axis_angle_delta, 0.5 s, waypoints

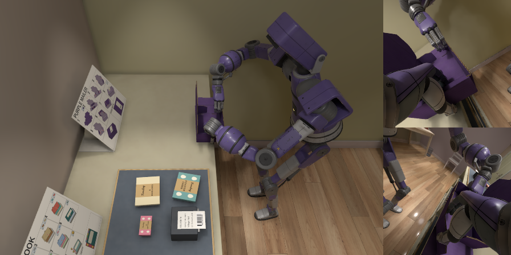R 381 -217 895, 0 0 -100, 8 100 0, 56, tips 16 10 124, 20 79 125, 4 82 125, -12 83 121. L 463 -23 857, 0 2 -100, 7 100 2, 55, tips 15 -11 125, 21 -81 125, 4 -82 125, -12 -84 122. Base. Camera 717 965 2048, -10 -67 -74, -99 13 1

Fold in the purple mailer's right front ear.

right position: 1.5 4.5 -0.4; rotation: -0.01 0.08 1.00 5.1; gripper: 5.7; thumb: -0.2 0.3 0.1; index: 0.4 0.9 0.1; middle: 0.0 0.0 0.0; ring: 0.0 0.0 0.0
left position: 0.0 0.2 -1.4; rotation: 0.99 -0.03 0.13 2.1; gripper: 6.3; thumb: 0.0 -0.1 -0.1; index: -0.1 -1.0 0.0; middle: -0.1 -0.5 0.2; ring: 0.0 -0.1 0.0
base: 0.0 0.0 0.0
